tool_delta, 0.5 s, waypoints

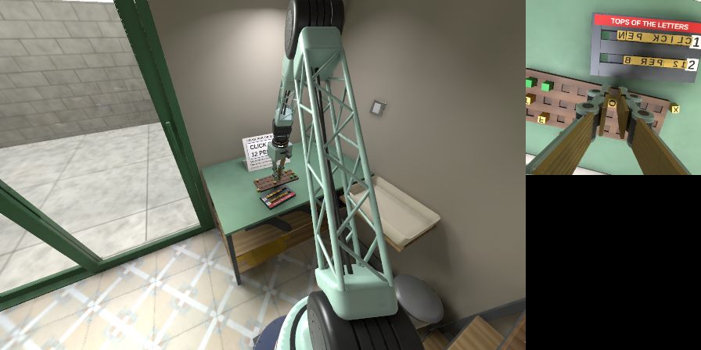R 94 720 840, 0 100 0, -85 0 -52, 13. Base. Camera 804, 0 64 77, 100 0 0

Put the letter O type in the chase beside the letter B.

R528495501500500410487 B500500500
